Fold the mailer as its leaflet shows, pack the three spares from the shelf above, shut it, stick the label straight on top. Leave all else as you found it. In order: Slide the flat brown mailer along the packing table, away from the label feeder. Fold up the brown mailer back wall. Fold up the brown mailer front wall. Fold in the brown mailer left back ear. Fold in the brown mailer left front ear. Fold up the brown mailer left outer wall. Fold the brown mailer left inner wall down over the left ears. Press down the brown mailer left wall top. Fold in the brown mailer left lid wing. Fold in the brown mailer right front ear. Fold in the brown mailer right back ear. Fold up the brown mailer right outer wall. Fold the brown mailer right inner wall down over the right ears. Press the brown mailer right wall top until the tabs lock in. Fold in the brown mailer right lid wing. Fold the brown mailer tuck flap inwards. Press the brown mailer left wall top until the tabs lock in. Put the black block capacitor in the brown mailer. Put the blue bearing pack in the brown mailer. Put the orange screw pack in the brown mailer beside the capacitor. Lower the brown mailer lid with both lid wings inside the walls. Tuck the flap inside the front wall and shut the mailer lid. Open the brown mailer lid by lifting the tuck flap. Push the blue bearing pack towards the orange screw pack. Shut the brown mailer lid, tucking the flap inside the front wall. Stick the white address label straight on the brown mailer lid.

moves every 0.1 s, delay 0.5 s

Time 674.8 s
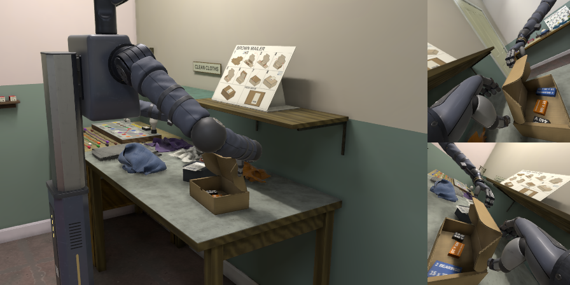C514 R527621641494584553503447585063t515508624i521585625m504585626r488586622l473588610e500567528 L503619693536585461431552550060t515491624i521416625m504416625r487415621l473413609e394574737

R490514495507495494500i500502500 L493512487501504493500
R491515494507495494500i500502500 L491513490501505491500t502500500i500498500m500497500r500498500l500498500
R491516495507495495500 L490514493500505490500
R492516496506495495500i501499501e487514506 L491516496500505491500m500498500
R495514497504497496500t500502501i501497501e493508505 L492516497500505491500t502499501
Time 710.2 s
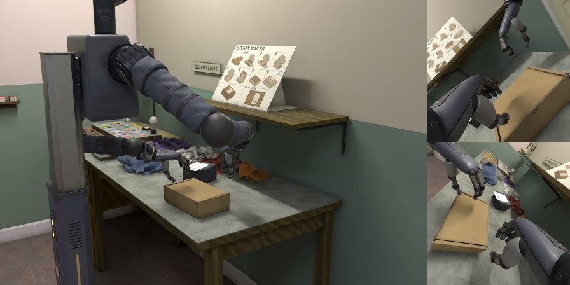C514 R514624631500600505472495596036t515522624i521573625m504573625r488573622l473575609e506560530 L470634658541586530421550464039t515481624i521428625m504426626r487425622l472428609e356598667

R500500501 L497503548509483486500t500497500i500501500m500501500
L498501529505490492500t501490498i500505499m500503499
L499500510502496497500t499505502i500496501m500498500
Li500497501
hold
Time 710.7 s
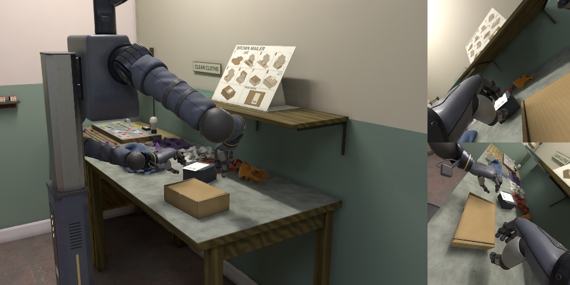C514 R511623628500600500472500596036t515522624i521573625m504573625r488573622l473575609e506559529 L469635687547566558453575452026t515474624i521434625m504433626r487432622l472431609e361601671

hold
Lt500501500
L503507504
L507519510
L511526515
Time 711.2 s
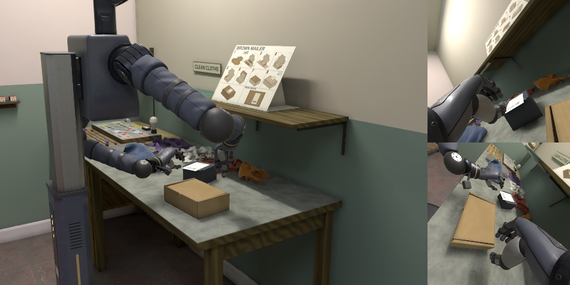C514 R511623628500600500472500596036t515522624i521573625m504573625r488573622l473575609e506559529 L468635698546557568468582453023t515471624i521434625m504433625r487432622l472431609e364602672

L512525517499499501500
L511517517
L510508517
L510502516500500500500
L511500516
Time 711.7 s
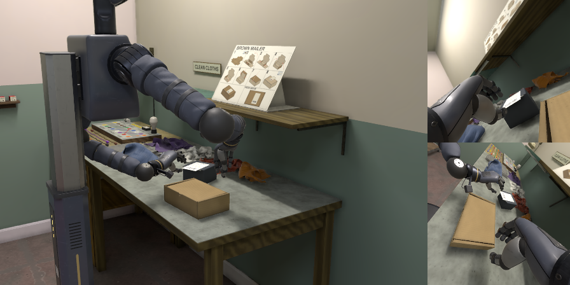C514 R511623628500600500472500596036t515522624i521573625m504573625r488573622l473575609e506559529 L471642701546557569468582453025t515473625i521433626m504433625r487432622l472431609e369603674

L508499513
hold
L500500501
hold
Lt500494500i500506500m500505500r500506500l500505500
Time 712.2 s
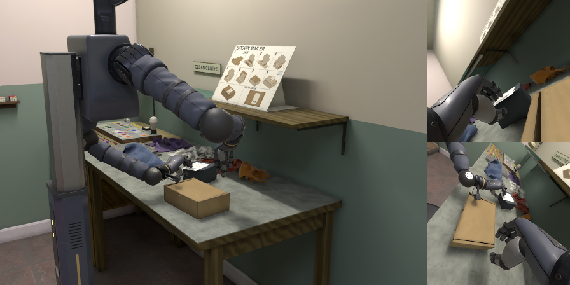C514 R511623628500600500472500596036t515522624i521573625m504573625r488573622l473575609e506559529 L477647710545557569468582452025t515473625i521433626m504433625r487432622l472431609e375604678

hold
Li500506500r500506500l500505500
Lt500495500i500506500m500505500r500506500l500506500
L500500500t500495500i500506500m500505500r500506500l500506500
Lt500495500i500506500m500505500r500506500l500506500
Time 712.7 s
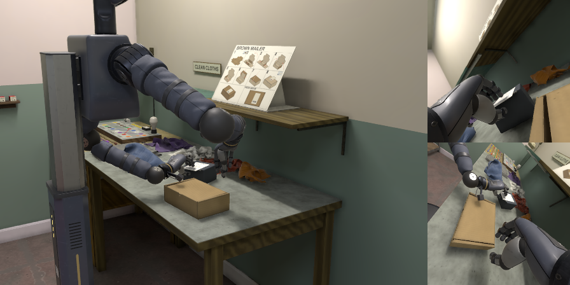C514 R511623628500600500472500596036t515522624i521573625m504573625r488573622l473575609e506559529 L478646712545558569468582452020t515471625i521436626m504435625r487435622l472433609e376604679

Lt500495500i500502499m500505500r500506499l500506500
Lt500495500i500501499m500505500r500506499l500506500
Lt500494500m500501500
Lt501495498i500505499m500501499r500501500l501504500
Lt501491496i500507498m500502498r501502499
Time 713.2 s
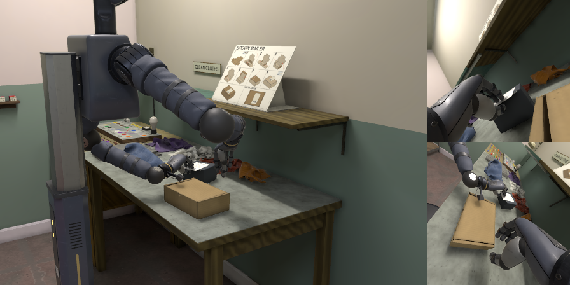C514 R511623628500600500472500596036t515522624i521573625m504573625r488573622l473575609e506559529 L478646712545557569468582452006t515463625i521443626m504442625r487444622l472441609e376604679

Lm500503498r501503499
Lt501491497i499507498m500504499l500502500
Lr500502499
Li499507498
Lt501490497i500508498r500503499
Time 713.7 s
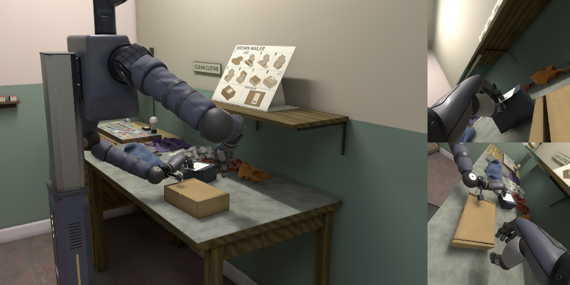C514 R511623628500600500472500596036t515522624i521573625m504573625r488573622l473575609e506559529 L478646712545557569468582452003t515462625i521444626m504443625r487446622l472448610e376604678

Lt501489497r501502499
Lt501488496i499509497m501504498
hold
hold
hold
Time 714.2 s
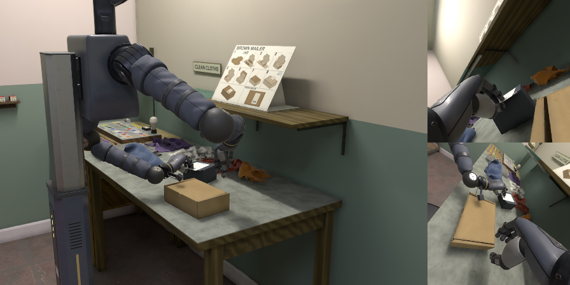C514 R511623628500600500472500596036t515522624i521573625m504573625r488573622l473575609e506559529 L478646712545557569468582453001t515461624i521445626m503444625r487447622l472450610e376604679

hold
L499494499500501500500
L498486497500502499500
L496481495500502499500i500510496r500503499
L495478493501502499500r500501500
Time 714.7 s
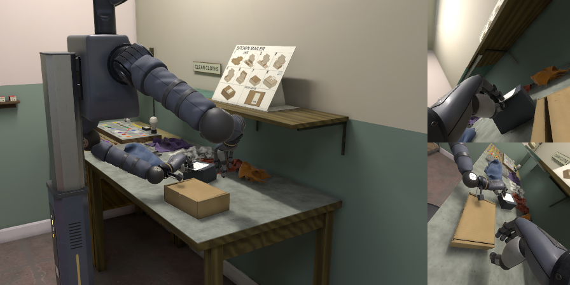C514 R511623628500600500472500596036t515522624i521573625m504573625r488573622l473575609e506559529 L478646712545557569468582453000t515459624i521445626m504444625r488447621l472450610e376604679

L494473493502503498500
L494469491503504497500
L495467486503505497500
L496468479503506497500
L499479464504506497500
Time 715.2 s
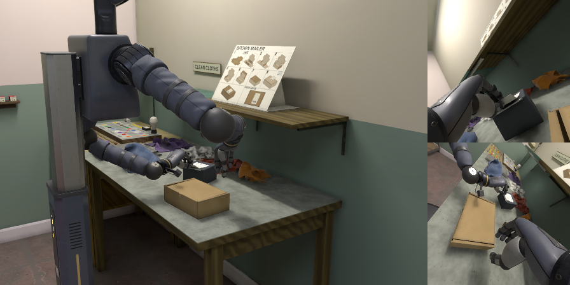C514 R511623628500600500472500596036t515522624i521573625m504573625r488573622l473575609e506559529 L477638710547556568468583454000t515458623i522447625m504445625r488449621l472450610e371603679

L503491452504506497500
L507499446504506496500
L508502446504506496500
L508503446503507497500
L507502446503507497500
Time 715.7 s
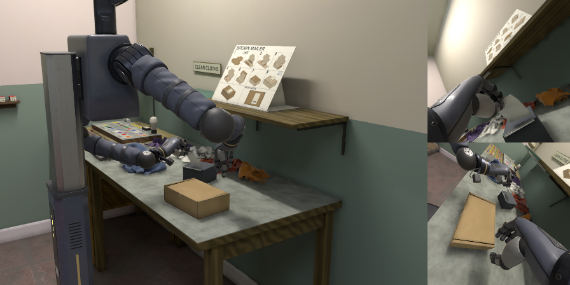C514 R511623628500600500472500596036t515522624i521573625m504573625r488573622l473575609e506559529 L474623699557550566468587462000t515458623i522448625m504445625r488449621l472450610e363601679

L507502446503507496500t502492497m500503499
L507503447503506497500
L507506451503506498500
R499501503500499500500 L506511458502505498500
R490506516500495500500 L503517475500503500500
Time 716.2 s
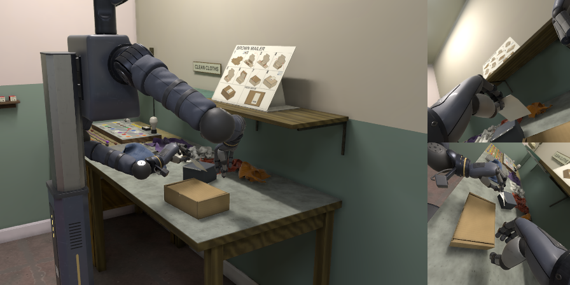C514 R511623628500600500472500596036t515522624i521573625m504573625r488573622l473575609e506559529 L478623670567541562470591472000t515458623i522448625m504445625r488449621l472450610e369603669

R481512531500490500500 L501521490499502502500
R477515539500488500500 L499520498498501503500
R476515540500488500500 L498517500
R476515539500488500500 L497515499498500503500e505500502
R477514535500489500500 L496514497497500504500e503500502
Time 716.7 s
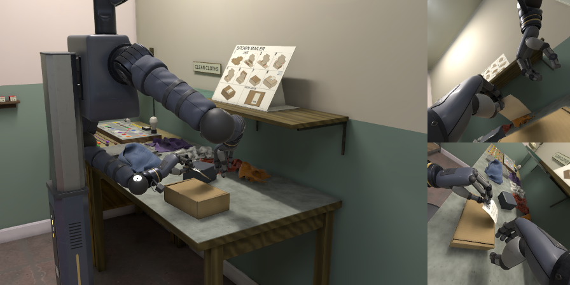C514 R509624630500600500469500595036t515522624i521573625m504573625r488573622l473575609e506561532 L481627646574536557471593478000t515458623i522448625m504445625r488449621l472450610e378604659

R486508522500493500500 L496512497494500507500
R495503508 L497511498492500510500
L498506498494500508500i498509496
hold
hold
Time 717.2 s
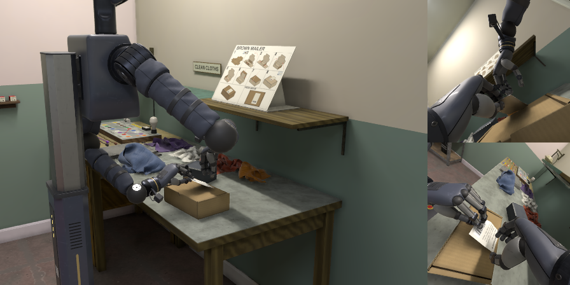C514 R497632651500600500449500586036t515522624i521573625m504573625r488573622l473575609e509573554 L480637645572542555466591475000t515458623i522448625m504445625r488449621l472450610e381604658

hold
hold
hold
L501500498500498500500
L502500497500495500500e510501494
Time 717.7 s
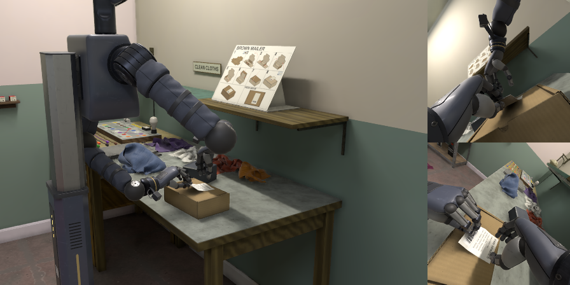C514 R496633653500600500447500585036t515522624i521573625m504573625r488573622l473575609e508574556 L479640644567553551457585468000t515458624i520448625m504445625r488449621l472450610e378604657

L502500496500494500500e514501493
L503500496500494500500e514500493
L503500496500494500500e513499492
L502500496500495500500e512499492
L501499497500497500500e507499495
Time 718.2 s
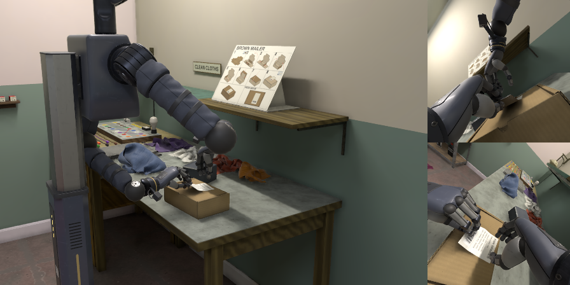C514 R495633653500600500447500585036t515522624i521573625m504573625r488573622l473575609e508574556 L480640643566553554459585467000t515458624i520448625m504445625r488449621l472450610e380604656

Le503500499
hold
hold
hold
R499509501500498499500
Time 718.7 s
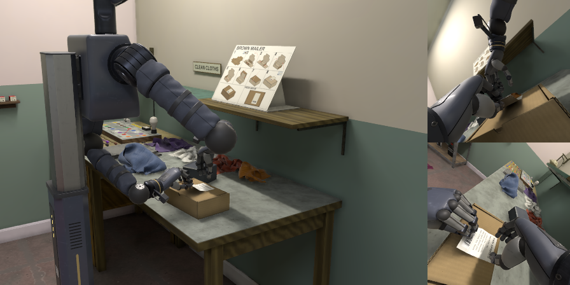C514 R496633653500600500447500585036t515522624i521573625m504573625r488573622l473575609e508574556 L481640641561553559462585463000t515458624i520448625m504445625r488449621l472450610e386604652

R498519503499496499500
R497523504499495499500
R498520503499496499500
R499514501
R500509500500499500500
